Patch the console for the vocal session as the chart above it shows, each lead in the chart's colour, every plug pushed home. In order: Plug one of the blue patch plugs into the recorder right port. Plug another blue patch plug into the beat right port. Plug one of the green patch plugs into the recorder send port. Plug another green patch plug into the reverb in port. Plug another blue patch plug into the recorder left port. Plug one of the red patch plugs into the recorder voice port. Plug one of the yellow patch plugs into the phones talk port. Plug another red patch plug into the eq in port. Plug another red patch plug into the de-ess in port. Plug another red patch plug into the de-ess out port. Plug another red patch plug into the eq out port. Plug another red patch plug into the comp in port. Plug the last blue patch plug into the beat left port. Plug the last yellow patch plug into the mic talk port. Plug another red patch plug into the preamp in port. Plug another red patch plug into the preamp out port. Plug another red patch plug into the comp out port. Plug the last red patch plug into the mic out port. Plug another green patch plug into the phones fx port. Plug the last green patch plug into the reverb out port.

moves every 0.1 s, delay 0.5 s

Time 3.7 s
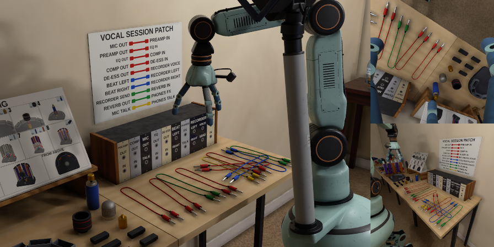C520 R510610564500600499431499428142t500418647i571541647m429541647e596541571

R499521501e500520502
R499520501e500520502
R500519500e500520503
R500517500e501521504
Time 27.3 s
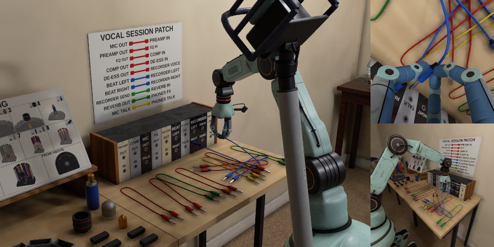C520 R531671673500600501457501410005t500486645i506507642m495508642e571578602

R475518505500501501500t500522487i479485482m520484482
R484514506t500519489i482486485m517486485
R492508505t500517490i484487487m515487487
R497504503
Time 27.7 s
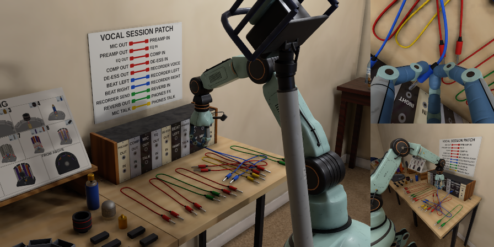C520 R509678665500600501452501412006t500485645i506507643m495508642e561584604

hold
hold
hold
R499500501500501500500
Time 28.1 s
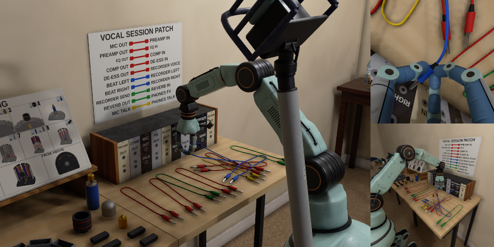C520 R499685667500600501450500413006t500485645i506507643m495508642e555591608

R498501503499502499500
R497502504499503499500
R497502504499503499500
R496501504499502499500
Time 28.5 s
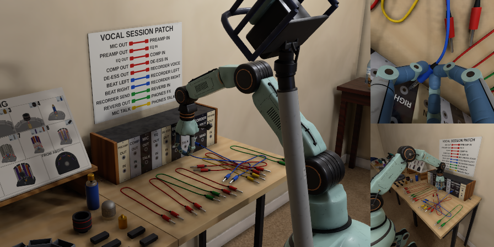C520 R499685667500600501450500413006t500485645i506507643m495507642e555591608

R496501504
R496500504
R496499504501500501500
R496500504504500504500
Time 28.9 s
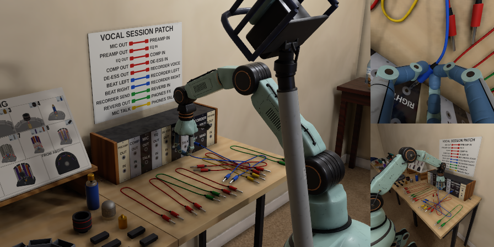C520 R498686669501600499447500415006t500485645i506507643m495507642e554593610

R497501503505500505500
Rt500519490i482487486m516486486
Rt500518490i484488487m515487487
hold
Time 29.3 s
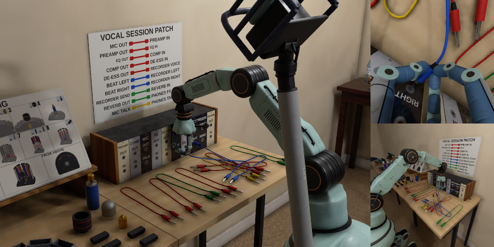C520 R496686670501600499447500415006t500485645i506507643m495507642e552595611

hold
hold
R499499501504500505500
R497498503508500509500
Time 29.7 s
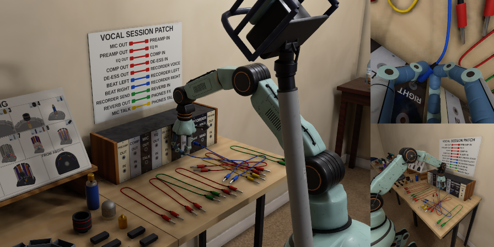C520 R495686671497600504447501415006t500485645i506507643m495507642e554593610

R497497503510500510500t500519490i482487486m516486486
R496499504509500509500t500516492i485489489m514488489
R497499503506500506500t500505498i494496497m505496497
R498499502t500499500i501501500m499501500
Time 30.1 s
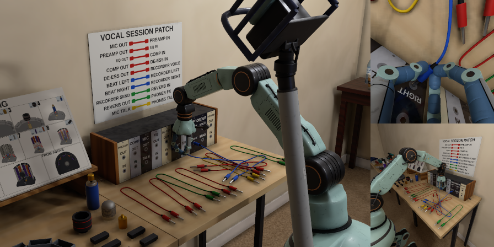C520 R495686671494600505447501415006t500485645i506507643m495508642e554592609

R498499501501500501500t500498500i501501500m498501500
hold
hold
R500501500501500501500
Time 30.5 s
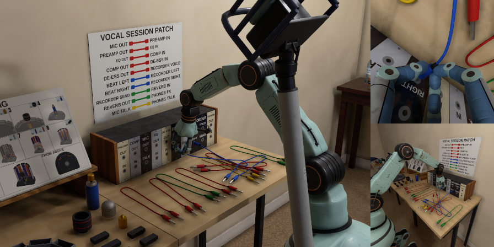C520 R494686673483597517446505416006t500485646i507507643m496508643e558587605

R501502499505498505500i498499499
R502503498509496509500
R503504497511497510500
R502504498510499509500
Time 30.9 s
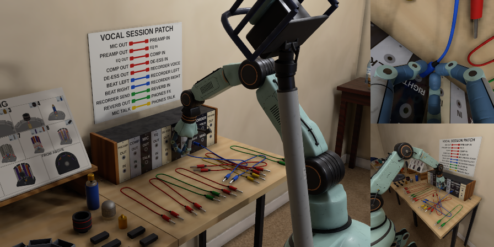C520 R493685673482597518446505416011t500483646i509508644m494509643e558586605

R501502499506500506500t500501499i499498499
R501501500
hold
Rt500498501i503498504m496498504
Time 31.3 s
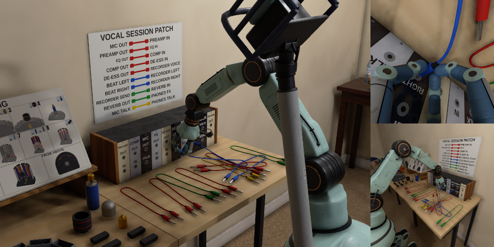C520 R494686672471592528448509415011t500482646i508508643m493509643e562582602

Ri508500504
Rt500498501m498497503
Ri505501501m502497501
Rt500504498i494496497m505496497
Rt500516492i479488487m519488486
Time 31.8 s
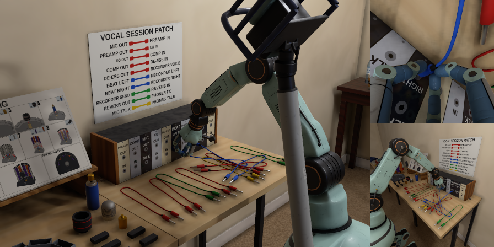C520 R494687672466588533448511415011t500482645i507508643m493509643e563580600

Rt500525485i468482475m529482473
Rt500521488i476485481m524484479
Rt500519490i481487485m520486484
hold
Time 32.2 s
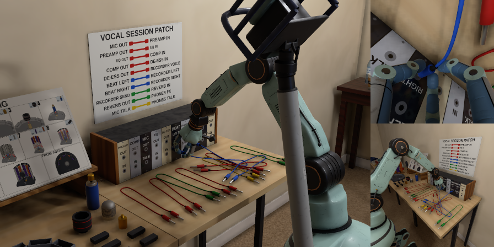C520 R494687672466588533448511415016t500480646i515508647m490507647e563580600

R499500501m519486484
R498500502
R496500503t500520489i479486483m521485482
R494500506t500523487i476484480m523483479
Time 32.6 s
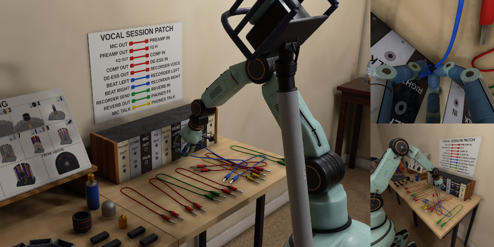C520 R494687672466588533448511415006t500483645i507506643m495506644e563581600

R491500509t500525485i473483476m526482475
R489500511t500526484i471482474m526481474
R488500512i471481474m526481474
hold
hold
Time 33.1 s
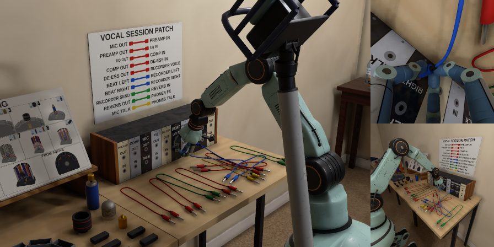C520 R493687673467589532448511415006t500483645i507506643m496506643e563581601

hold
R497500503
R500500500t500519489i477485482m521484482
Rt500507497i492495495m508494495
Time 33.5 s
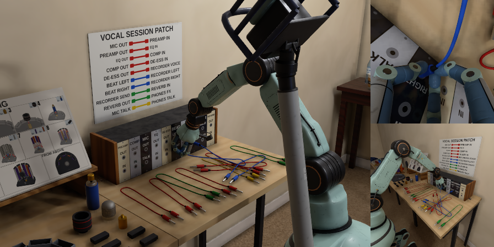C520 R491687675467589532448511416006t500484644i508507644m497507643e561583602

Rt500499500i501501500m500501500
Rt500499500i502501500m499501500
R500500501
hold
hold
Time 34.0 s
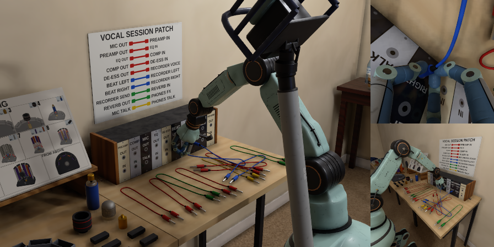C520 R491687675466588532448511416006t500484644i507507644m496507644e562582602

Ri499498500m501499499
hold
hold
R501498500499500499500t500501499i499498499m501498499
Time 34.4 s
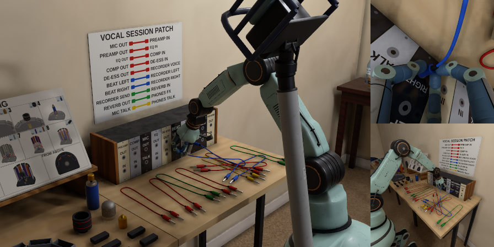C520 R491687675466588533448511415011t500482645i510509644m495509644e562582602

R502495499497500497500
R505490498495500494500i499497499
R510486497492501492500
R517483497490504492500t500503500m501500500
R522483498489509492500t500501501i503501500m494503501
R530483498487519493500t500499502i505503502m491503502
R537484500486528494500t500497502i506503502m491502502
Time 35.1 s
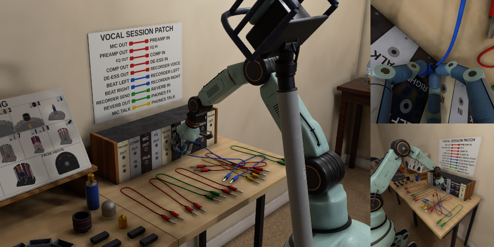C520 R493685674470591529448510415009t500483644i509508644m495507644e562582602

R544486501486536494500i505502502m493501502
R549488503487542494500t500498501
R550491503490545495500
R552494503493546495500
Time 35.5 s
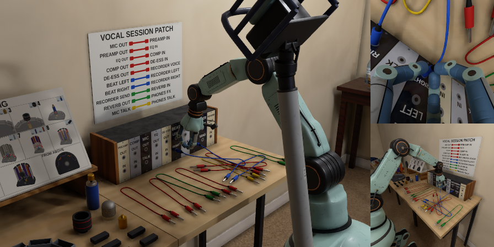C520 R503677673484597516436502423012t500484645i511508644m491509644e564581602

R553497503496546497500
R553500503498547498500
R552502503499546499500
R553505502500546499500
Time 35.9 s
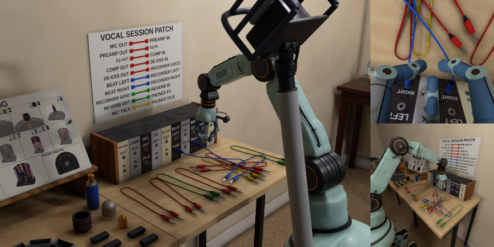C520 R523672673496600503404497472021t500481646i516509646m484510646e570579603

R551507501500545499500
R551509501500545499500
R551511500500545499500
R550514499500546499500
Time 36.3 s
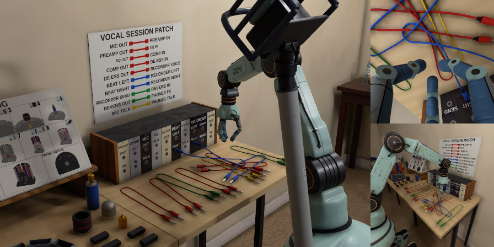C520 R547672674499600500409499541021t500481646i516509646m484510646e577575600

R544517497500545499500
R539519495500545499500
R532520494500541499500
R525519494500536499500
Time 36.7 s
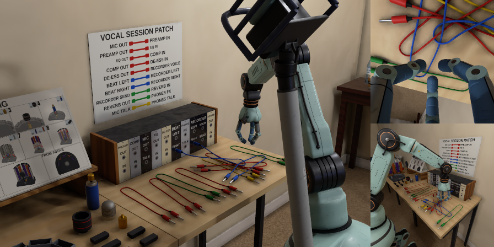C520 R569676675499600500455500590021t500481646i516509646m484510646e583572599

R518517494501528499500
R512514494501519499500
R507510495500510500500
R503506497
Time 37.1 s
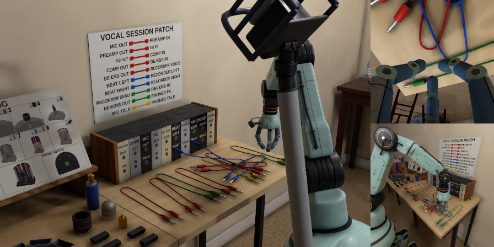C520 R587684673500600499520501598021t500481646i516509646m484510646e587572601

R501503498
hold
hold
hold
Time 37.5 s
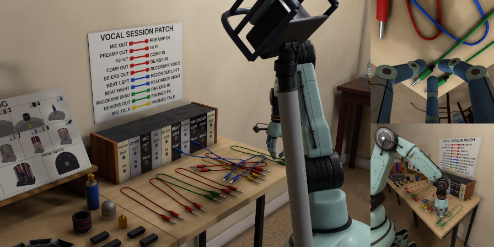C520 R592690670500600500550500587021t500481646i516509646m484510646e589573602

R509503500
R516507500500499499500
R514510499
R507511499
R503509499
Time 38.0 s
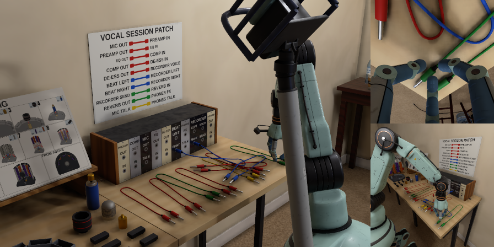C520 R593691670500600500550500587021t500481646i516509646m484510646e589573602

R501507499
hold
Rt500499500
Rt500504500i497498500m503498500
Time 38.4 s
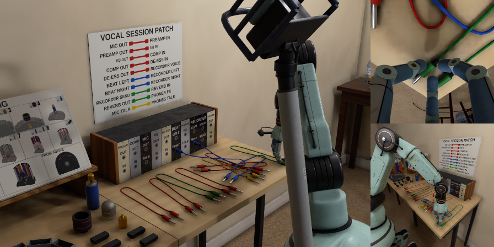C520 R598694669501600500549500587021t500481646i516509646m484510646e590574605

hold
Rm503498500
Rt500499500i496497500m501499500
Rt500498500m499500500
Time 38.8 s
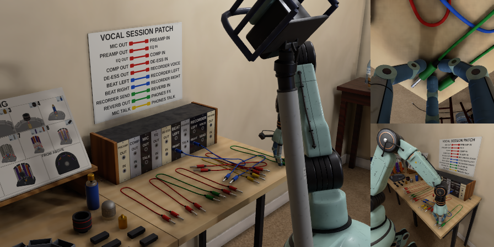C520 R598696669501600500549500587021t500481646i516510646m484510646e590574606

Ri496497500
Rt500502499i499499499m501499499
Rt500514494i487492492m515491492
Rt500524487i475485481m528484481
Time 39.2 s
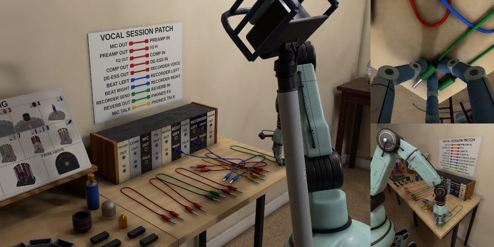C520 R598696669501600500549500587017t500483647i514509647m486509647e590574605

Rt500530481i468480471m532481472
Ri472480474m523482479
Rt500527483i475481478m518482483
Rt500521488i482484485m511485490
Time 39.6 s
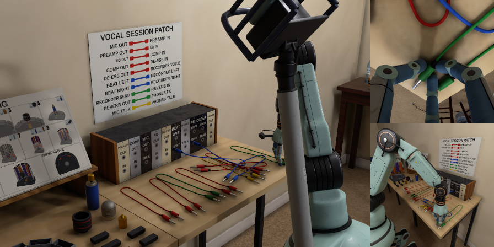C520 R598696669501600500549500587013t500483646i511507646m488508645e590574606

hold
Rt500523487i481483484m512484489
R500500500i481482483m513483488
R500498500m512483488
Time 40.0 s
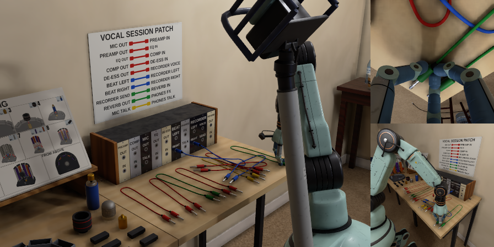C520 R598696669501600500549500587006t500485645i507506644m496507642e590575606

R500494500i483483485m510484490
R500489500m509484490
R499485501500497500500i484483485
R498480502500491500500
R495476503500482500500t501524486i484483486m508484491
